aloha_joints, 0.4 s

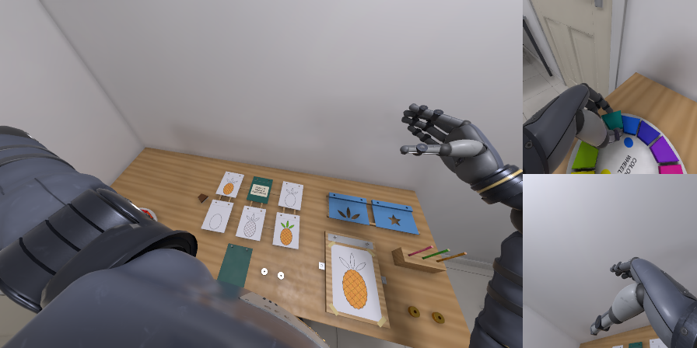R joints 27 25 -7 120 -103 51 -121, 512 -70 505, -4 100 -4, 99 5 15, 96, tips 15 -12 123, 21 106 124, 4 106 125, -13 107 122, -28 104 102. L joints 1 90 -92 105 32 -62 -117, -8 648 46, 14 60 -79, 98 -21 1, 19, tips 15 -22 124, 15 -66 125, 7 -45 63, -10 -42 56, -22 -42 51. Torso joints 776. Base. Camera 115 39 721, 53 32 -79, 51 -86 0
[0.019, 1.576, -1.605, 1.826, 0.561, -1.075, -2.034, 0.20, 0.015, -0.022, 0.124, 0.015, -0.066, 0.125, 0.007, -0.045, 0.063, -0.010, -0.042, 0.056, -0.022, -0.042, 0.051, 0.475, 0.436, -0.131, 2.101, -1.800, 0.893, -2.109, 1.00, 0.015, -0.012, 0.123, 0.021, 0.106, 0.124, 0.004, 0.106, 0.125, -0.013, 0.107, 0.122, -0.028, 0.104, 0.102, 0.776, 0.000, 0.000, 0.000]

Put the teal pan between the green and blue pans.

[0.022, 1.538, -1.599, 1.788, 0.576, -1.086, -2.040, 0.04, 0.015, -0.037, 0.120, 0.017, -0.052, 0.121, 0.007, -0.045, 0.063, -0.010, -0.042, 0.056, -0.021, -0.042, 0.051, 0.474, 0.436, -0.130, 2.101, -1.800, 0.893, -2.109, 1.00, 0.015, -0.012, 0.123, 0.021, 0.106, 0.124, 0.004, 0.106, 0.125, -0.013, 0.107, 0.122, -0.028, 0.104, 0.102, 0.776, 0.000, 0.000, 0.000]
